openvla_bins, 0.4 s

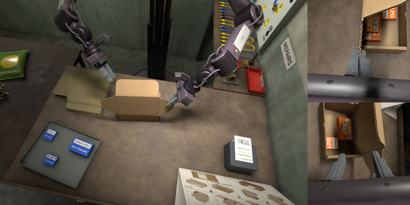R -194 -112 782, 48 80 36, 0 41 -91, 50. L 72 4 783, -60 52 61, 1 -76 65, 2. Base. Camera 857, 3 -48 -87

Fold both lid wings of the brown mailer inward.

93 176 109 170 135 118 97 128 129 128 128 128 128 0 128 128 128
